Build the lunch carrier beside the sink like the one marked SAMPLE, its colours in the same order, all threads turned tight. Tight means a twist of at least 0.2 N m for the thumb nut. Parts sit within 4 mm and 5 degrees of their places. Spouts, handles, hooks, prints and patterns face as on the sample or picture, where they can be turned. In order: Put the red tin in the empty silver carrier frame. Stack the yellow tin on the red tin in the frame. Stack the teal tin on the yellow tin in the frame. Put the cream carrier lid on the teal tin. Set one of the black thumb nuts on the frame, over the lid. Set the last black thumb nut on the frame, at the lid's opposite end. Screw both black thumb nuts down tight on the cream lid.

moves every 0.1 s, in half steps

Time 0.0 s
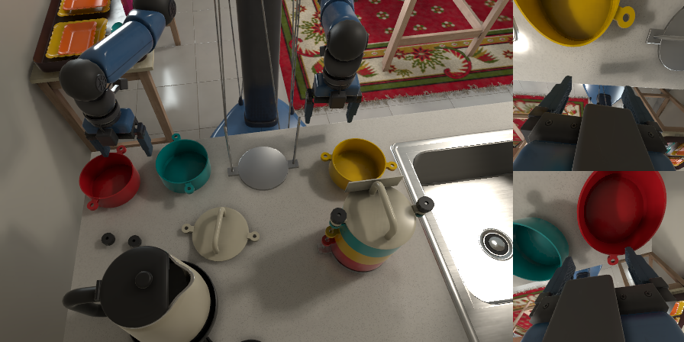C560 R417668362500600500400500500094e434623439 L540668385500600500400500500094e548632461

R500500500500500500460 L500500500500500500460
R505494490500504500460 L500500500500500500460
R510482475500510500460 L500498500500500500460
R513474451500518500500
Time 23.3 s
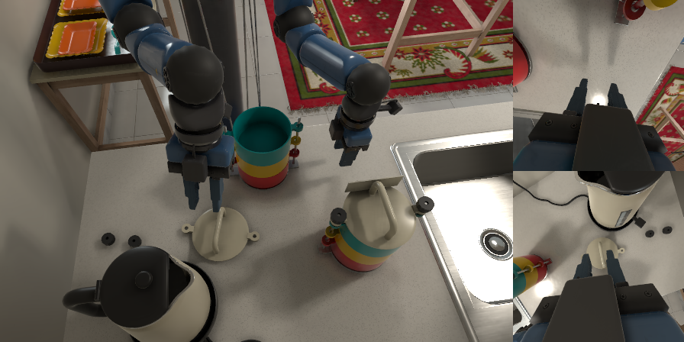C560 R473633310494593463401500514030e437608395 L546671360500600500488500599040e518632432

hold
hold
hold
hold
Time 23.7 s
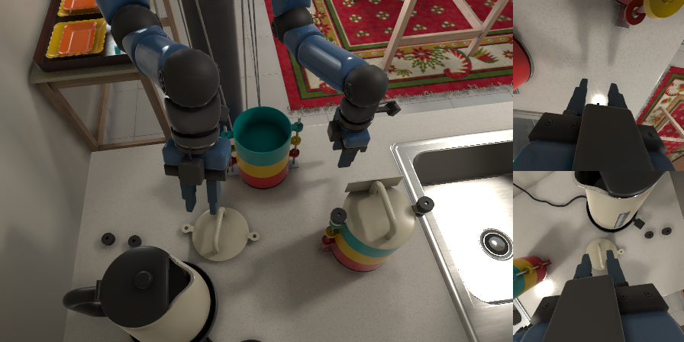C560 R472634309495593463401500514030e436608395 L545672359500600500488500599040e518632431

hold
hold
hold
hold
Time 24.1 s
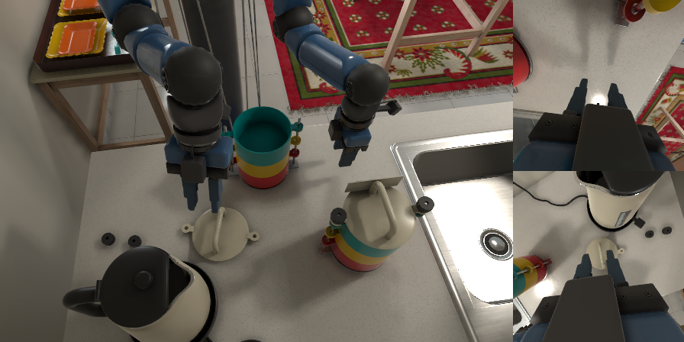C560 R472634309495593463401500514030e437608395 L546672359500600500488500599040e518632431

hold
hold
R501516502503500500500
R501536504506500500500
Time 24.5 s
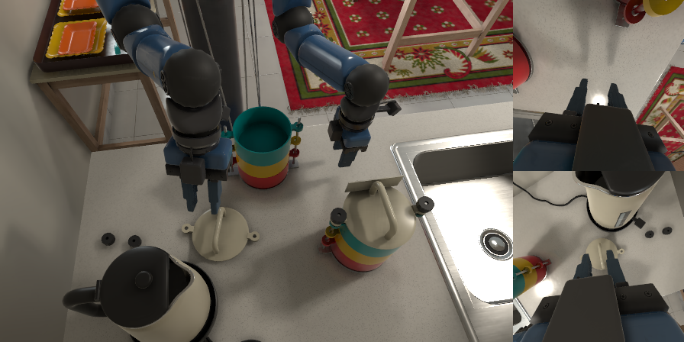C560 R472635309495593464401500514030e436608395 L546672359500600500488500599040e518632431

R500560503507500499500
R501580502506500498500
R501586502500500497500
R500580500494500500500
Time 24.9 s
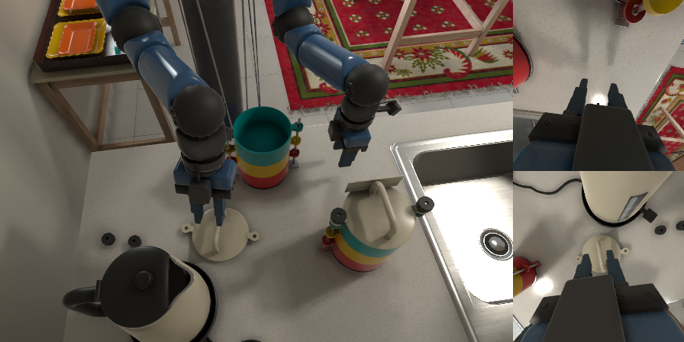C560 R472651310495594467401500514030e435610397 L546672359500600500488500599040e518632431

R500562500493500501500
R503538500493500501500
R501518502
hold
